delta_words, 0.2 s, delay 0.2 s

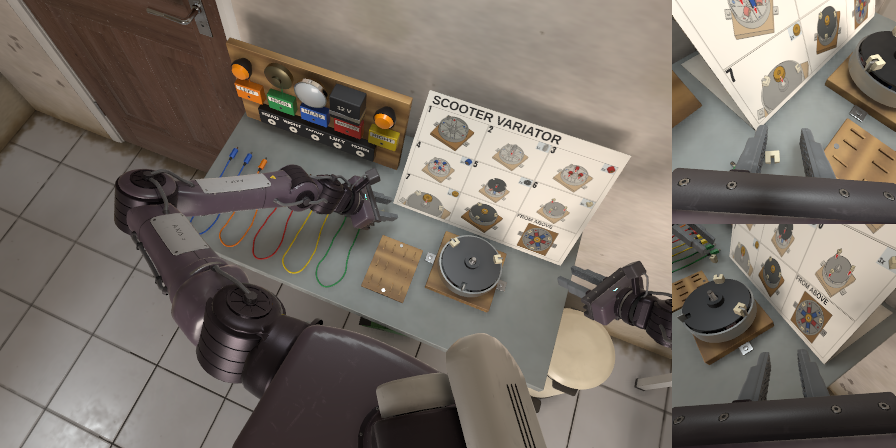R 477 976 315, -43 66 62, 82 0 58, 29. L 111 1031 504, 71 68 17, 23 0 -97, 35. Base. Camera 1093, -1 91 41, 100 1 0

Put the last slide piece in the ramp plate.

R right 0 tipaway 0 L left 14 down 10 away 9 ccw 8 B500500500
